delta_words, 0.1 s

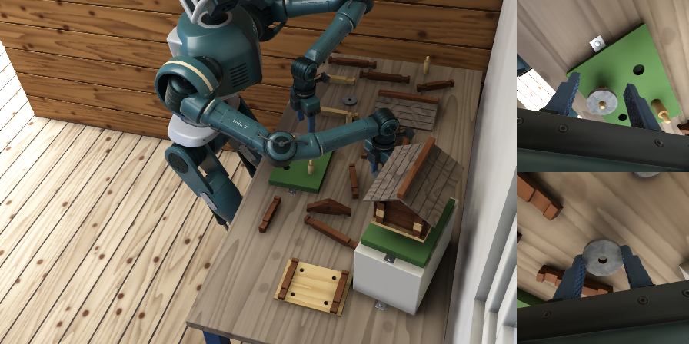R 257 1312 1249, 1 100 -1, 57 -1 -82, 47. L 45 1259 1444, 0 100 -1, 43 -1 -90, 60. Base. Camera 1359, -6 71 70, 100 8 0

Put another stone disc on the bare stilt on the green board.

R left 36 up 21 away 10 ccw 1 close 10 L right 43 up 6 away 33 tipaway 1 cw 1 close 20 B500500500
